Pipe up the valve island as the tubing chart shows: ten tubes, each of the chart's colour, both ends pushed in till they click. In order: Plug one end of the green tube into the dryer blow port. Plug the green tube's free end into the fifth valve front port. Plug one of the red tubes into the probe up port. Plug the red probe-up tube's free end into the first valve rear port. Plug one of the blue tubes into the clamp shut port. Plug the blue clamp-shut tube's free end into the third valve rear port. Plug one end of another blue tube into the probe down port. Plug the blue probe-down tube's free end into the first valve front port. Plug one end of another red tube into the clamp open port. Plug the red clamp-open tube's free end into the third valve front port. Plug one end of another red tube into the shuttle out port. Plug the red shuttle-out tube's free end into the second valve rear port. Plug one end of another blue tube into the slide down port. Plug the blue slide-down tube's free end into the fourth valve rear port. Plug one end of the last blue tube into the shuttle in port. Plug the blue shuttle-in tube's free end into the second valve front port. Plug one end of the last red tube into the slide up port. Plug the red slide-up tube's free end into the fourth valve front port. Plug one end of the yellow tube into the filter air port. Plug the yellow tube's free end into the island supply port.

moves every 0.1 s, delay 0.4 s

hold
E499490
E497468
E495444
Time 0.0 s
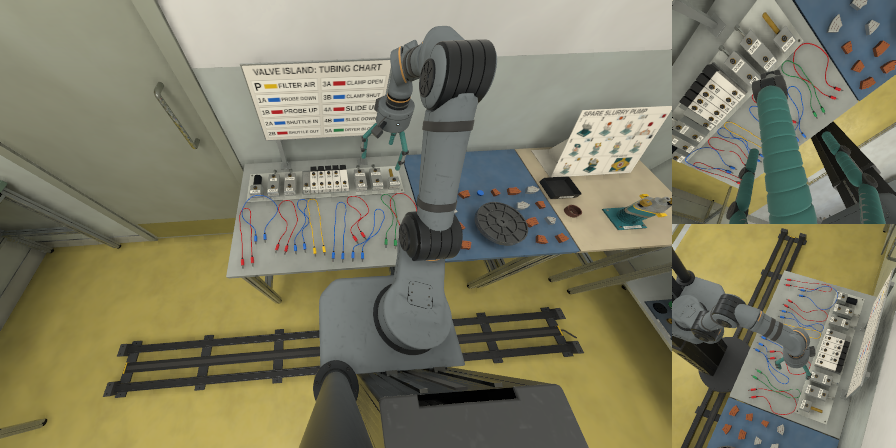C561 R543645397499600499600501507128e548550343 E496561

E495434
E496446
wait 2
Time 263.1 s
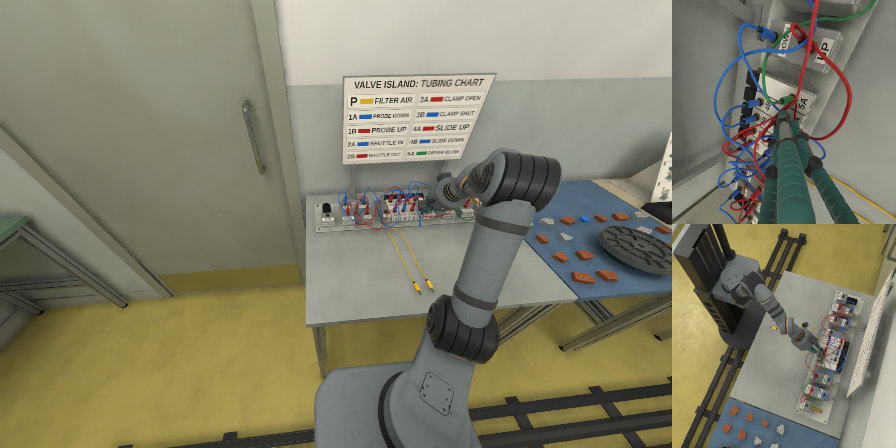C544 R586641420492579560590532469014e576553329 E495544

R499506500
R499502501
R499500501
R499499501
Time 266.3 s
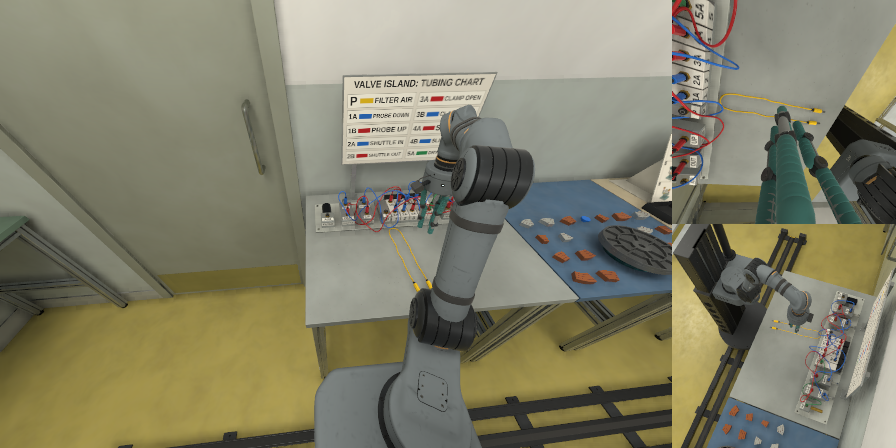C544 R570626371502598481593491465027e559550328 E495544

R487522477484498497500
R489519482488499498500
R493512487492499499500
R497505494
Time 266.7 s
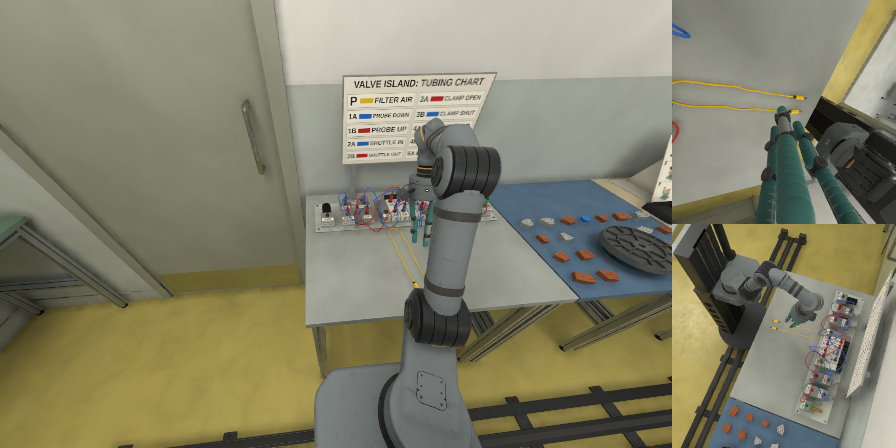C544 R565633361508589454593477472027e555555339 E495544

hold
hold
hold
hold
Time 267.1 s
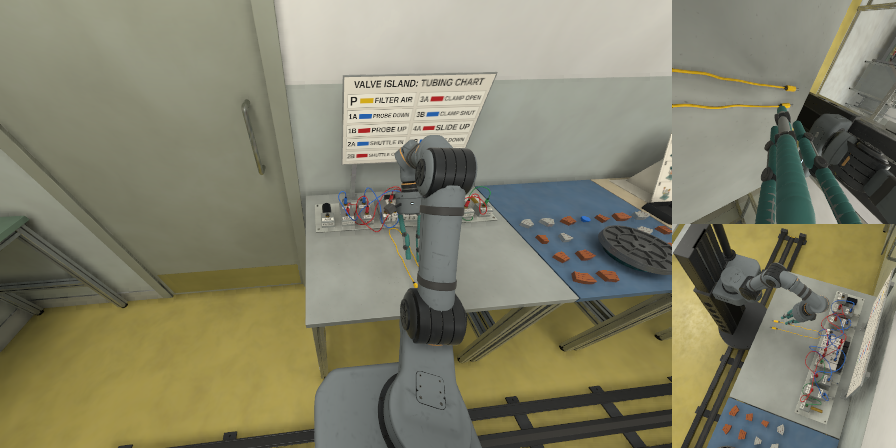C544 R562639356511582443593471477027e552558343 E495544

R501506491494499498500
R502513482488498497500
R501516480485498497500
R502515481484498496500
R502518481484497496500
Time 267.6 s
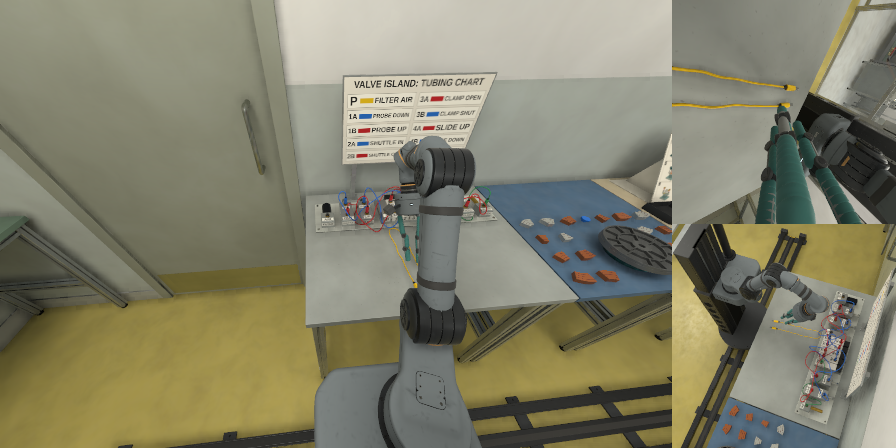C544 R562639355511581443593471477027e552558344 E495544

R501521484486497497500
R501519490
R501514495498500500500
R501507498
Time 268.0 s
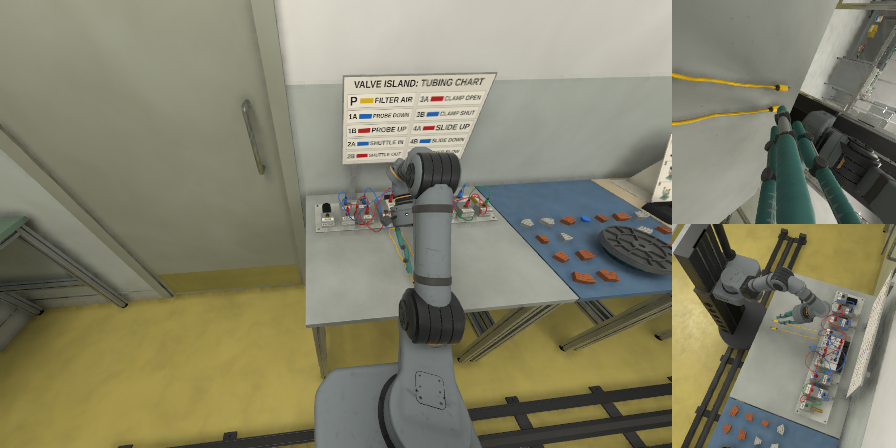C544 R563647345518563424591461490027e550567354 E495544

R500503500501500500500
hold
hold
hold
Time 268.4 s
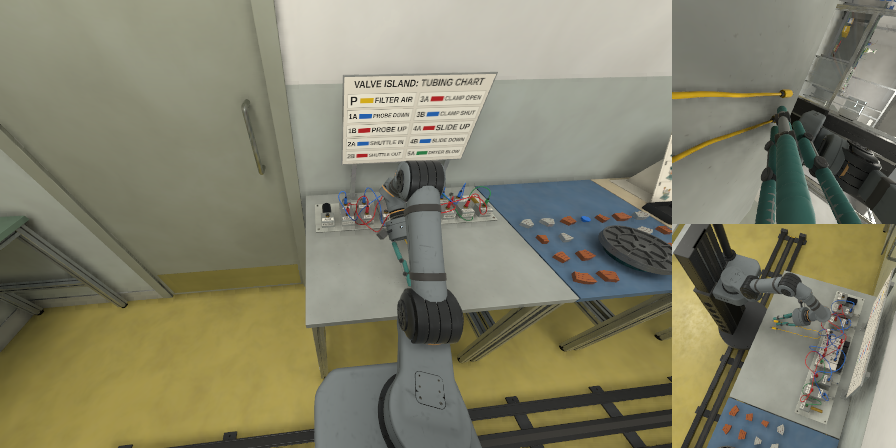C544 R563653343520557420591459494027e549573358 E495544

R500501501500500500473
R500502501
hold
hold
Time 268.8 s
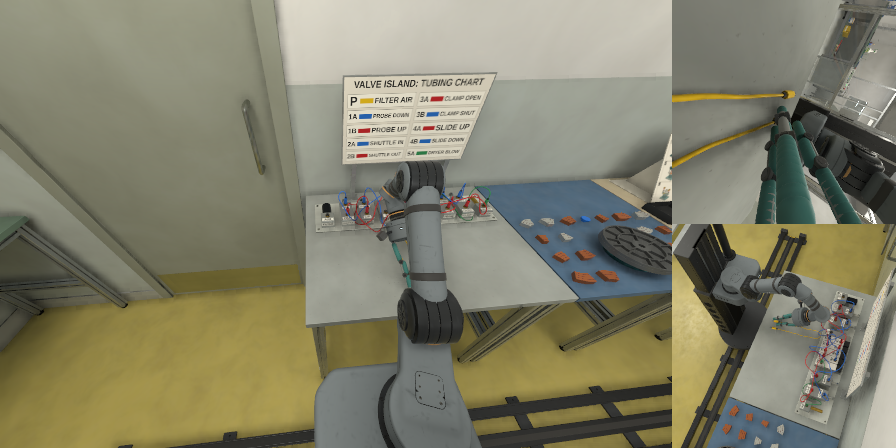C544 R563653342520557421591459494027e549572358 E495544

hold
hold
hold
hold
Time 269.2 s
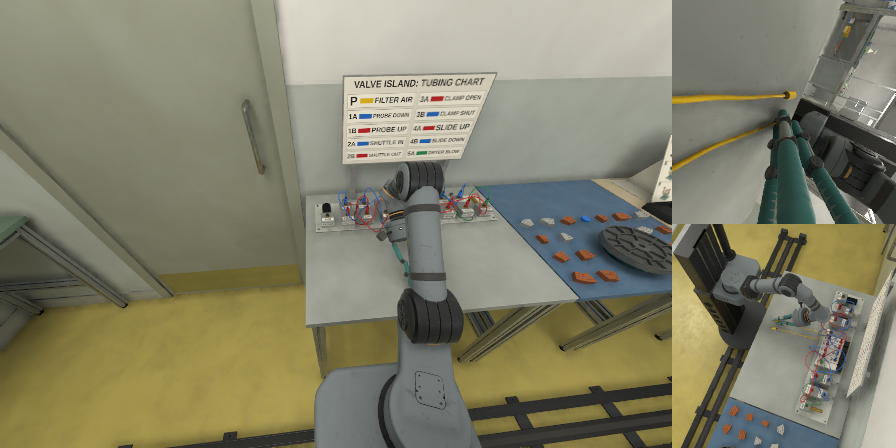C544 R563654343520557421591459494015e549573358 E495544

hold
hold
hold
hold
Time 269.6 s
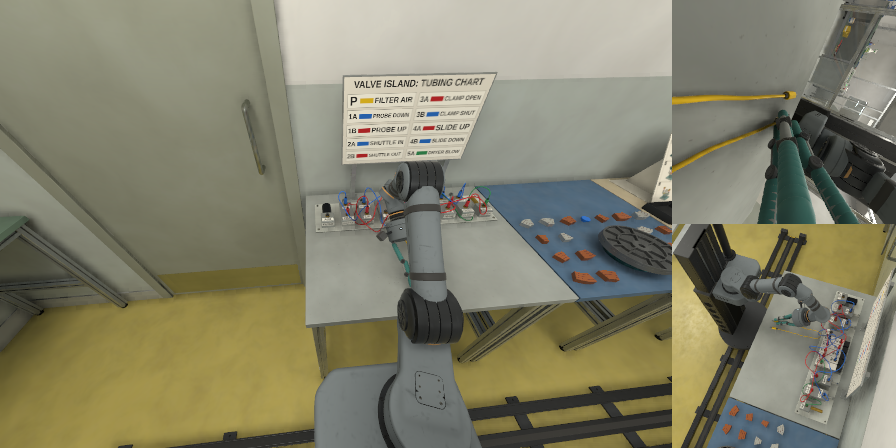C544 R563654343520557421591459494014e549572358 E495544

R500484500501500500500
R500466500503500501500
R498455501508501502500
R495451505511502502500
R486453514513502503500
R477460522515502504500
R472472527516501504500
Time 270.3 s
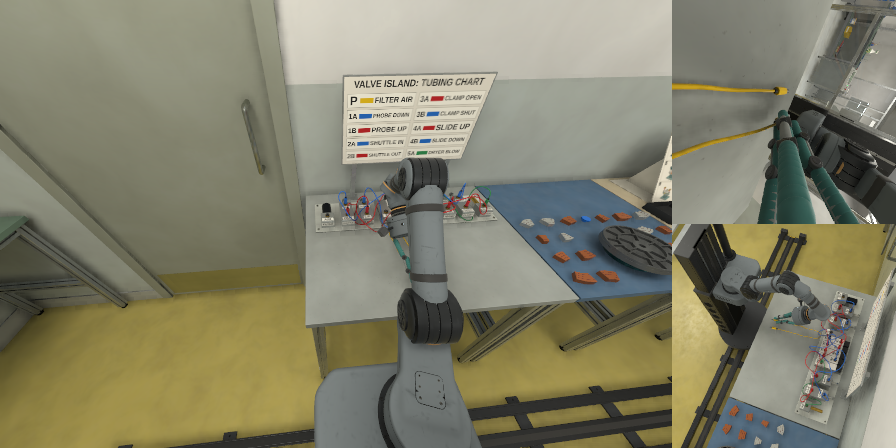C544 R563644343520561423592461492014e549563350 E495544

R470482529517501503500
R469488531518502504500
R469490530518502504500
R470491529519502504500
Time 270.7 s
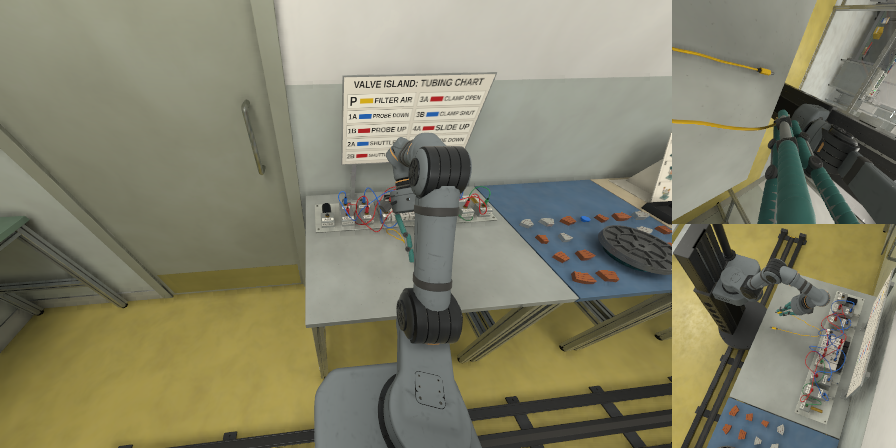C544 R554625351513580441593470480014e547554338 E495544

R471492528519502504500
R471492527520502504500
R472492527520502504500
R471492526520501504500
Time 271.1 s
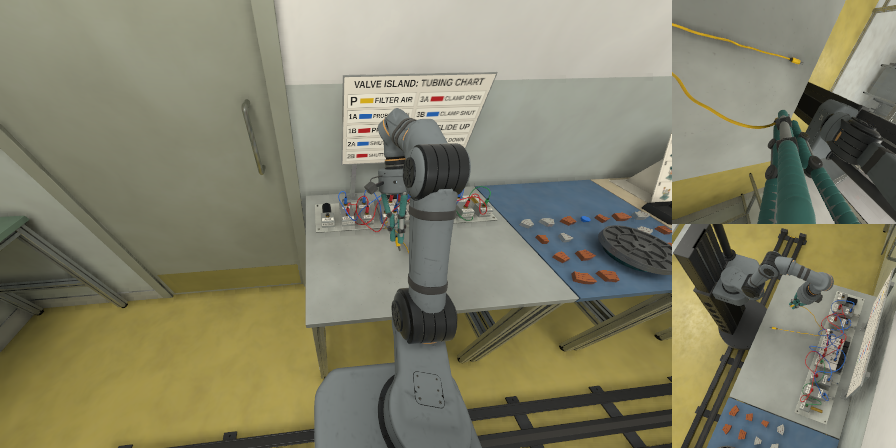C544 R541620364508593464594481471014e542551333 E495544

R471493527519501504500
R471493527519502504500
R470494527520502503500
R469494528520502503500e495495481
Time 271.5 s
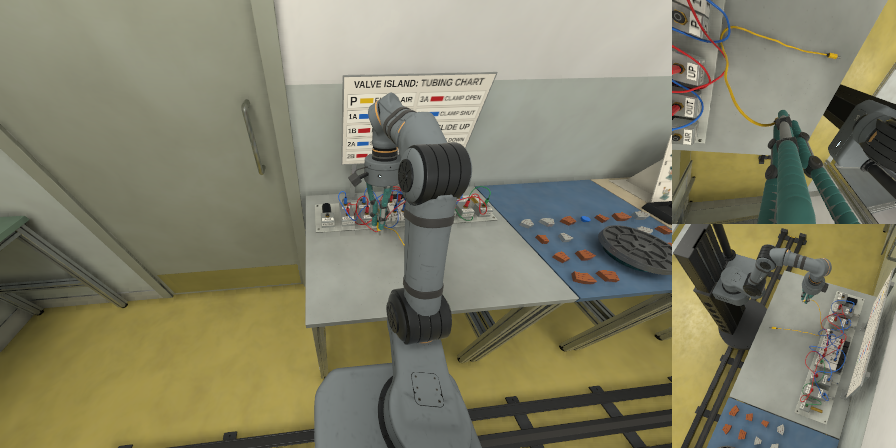C544 R530617374502599488594493466014e539547325 E495544

R468494529520501503500
R466496531520501504500
R465500532520501503500
R465510531519501502500
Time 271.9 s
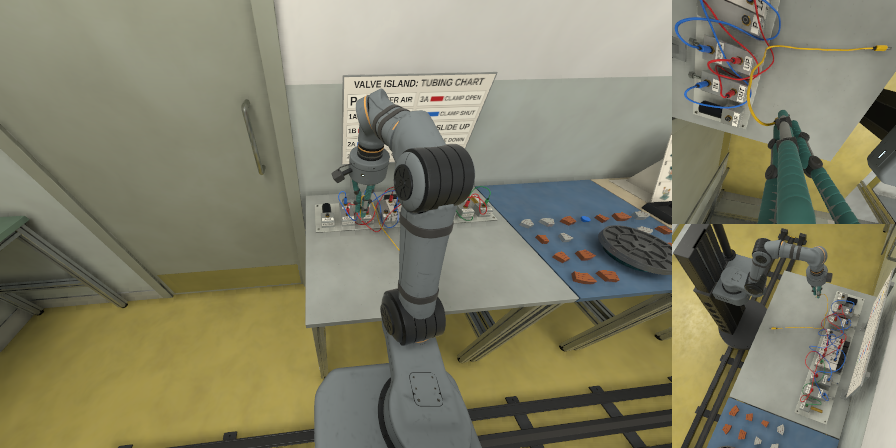C544 R516615387498598519593509463014e535545318 E495544

R467521530518501502500
R473532524514501503500
R479537517509500502500
R487533511505500501500
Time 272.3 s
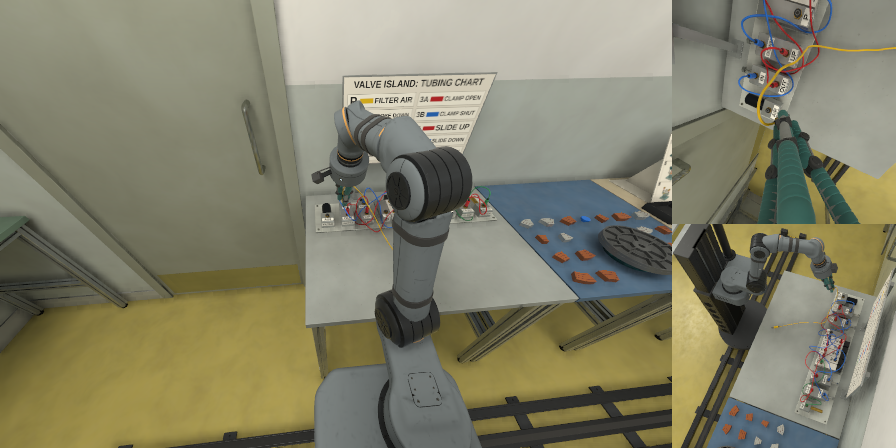C544 R504615399495591542592521465014e530545314 E495544

R492524506502500501500
R496513502
hold
hold
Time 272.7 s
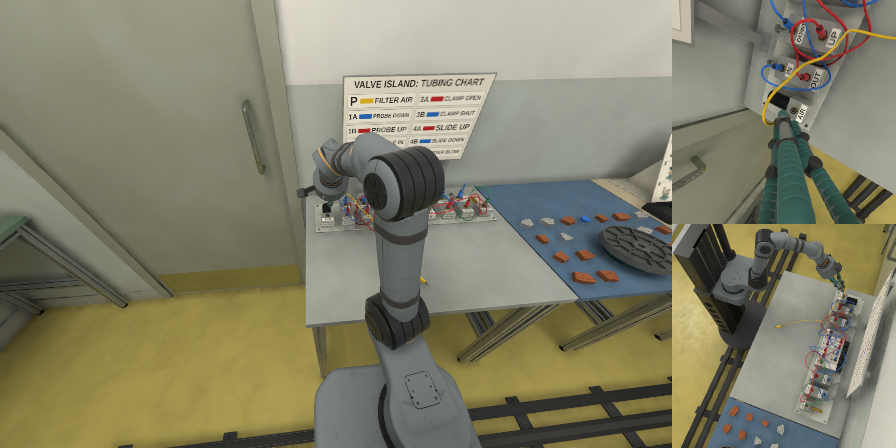C544 R493628408494582557590528468014e522546318 E495544

hold
hold
hold
hold
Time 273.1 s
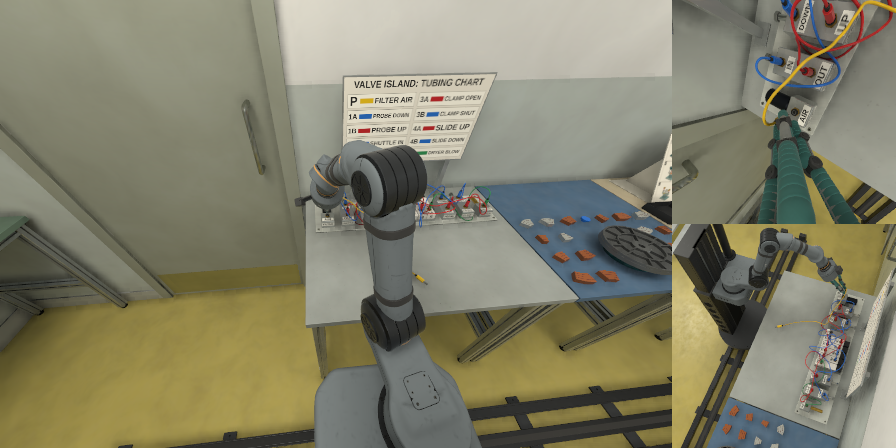C544 R492633409494581558590529468014e520547320 E495544

R500501500
R501503500
R502505499
R502506499
R501505499
R500505500
R500506500
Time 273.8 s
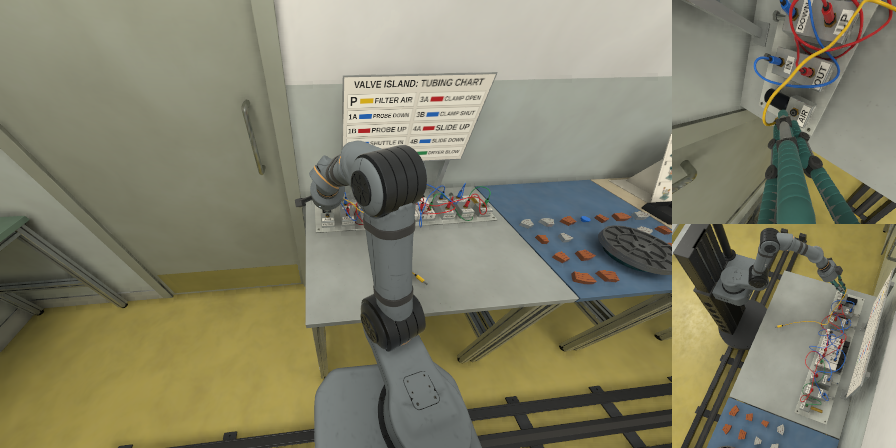C544 R492635409494581558590530468014e520547320 E495544

R500505500
R500504500
R500504500
R500505500
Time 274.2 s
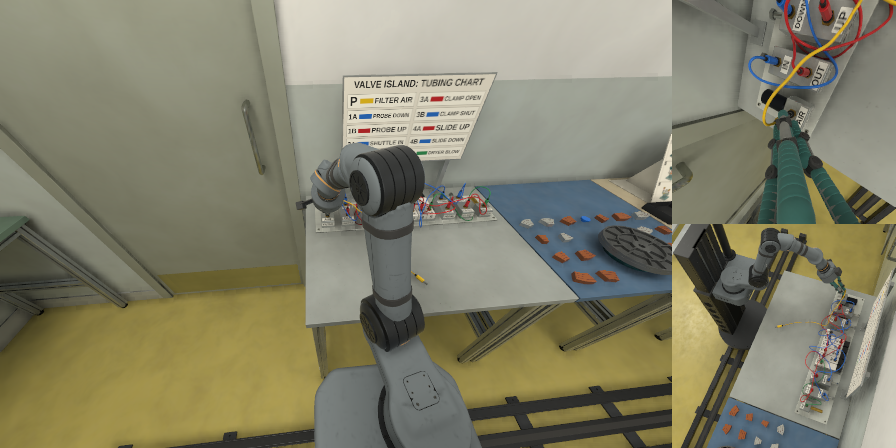C544 R492637409494581558590529468014e519547321 E495544

R500507500
R500509500
R499509501
R499507500
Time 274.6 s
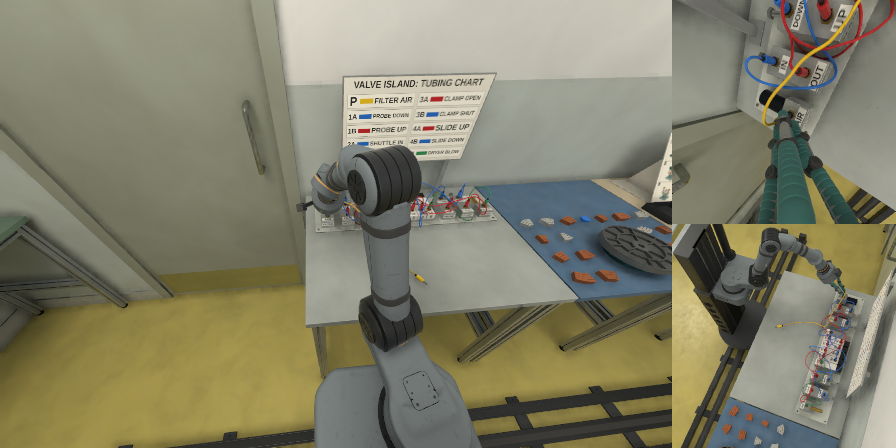C544 R492638409494581559590530469014e518548321 E495544

R499508500
R499509500
R500501501500500500500
R500500501499500500500
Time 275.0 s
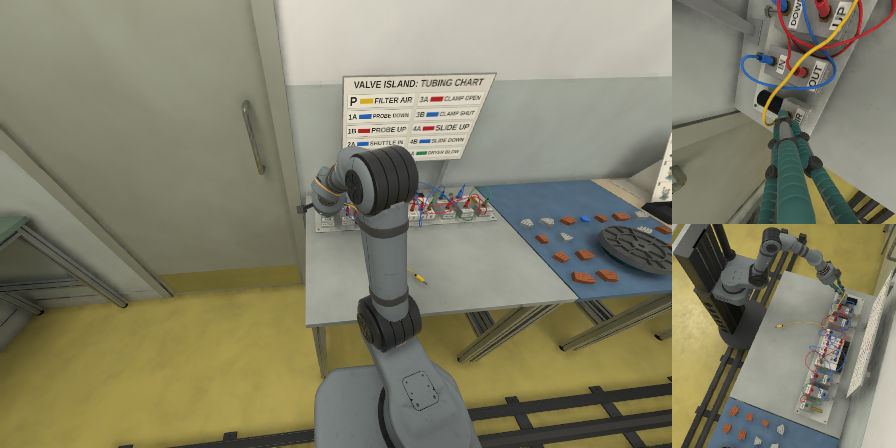C544 R493640409494581559590530468014e517548322 E495544

hold
hold
hold
hold
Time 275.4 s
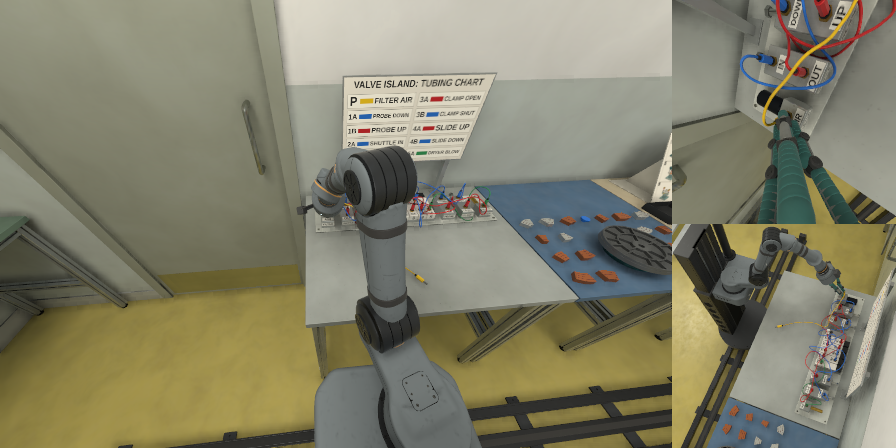C544 R493640409494581558590529468014e518548321 E495544

R499504500
R499508499499500500500
R500512499
R500515499
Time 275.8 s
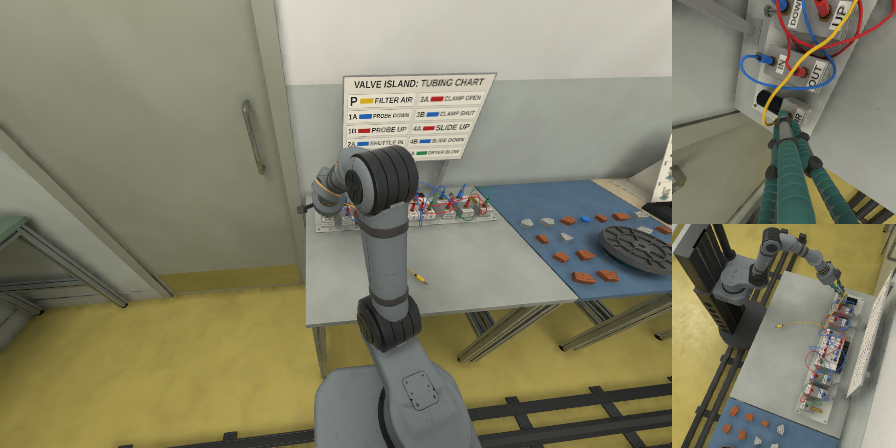C544 R493640409494581558590530468014e518548321 E495544

R500517498
R500517497
hold
R500517497496500499500
